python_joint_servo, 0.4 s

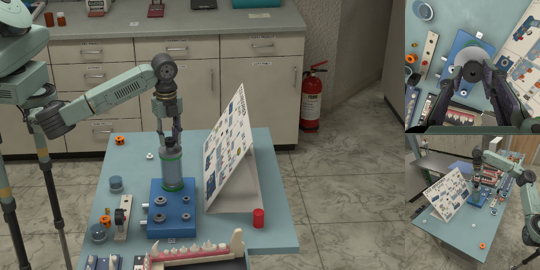R joints 56 112 -73 80 -70 110 -100, 745 -110 223, 0 0 -100, 75 66 0, 35. Torso joints 612. Base. Camera 1232 -1504 1090, -23 83 -50, 97 24 -3
arm.servo_j([0.969, 1.954, -1.266, 1.389, -1.228, 1.919, -1.754])
arm.gripper.move(0.035)
torso.move(0.612)
base.move(0.000, 0.000, 0.000)

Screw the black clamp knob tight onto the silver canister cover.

arm.servo_j([0.992, 2.048, -1.374, 1.385, -1.122, 1.830, -0.828])
arm.gripper.move(0.032)
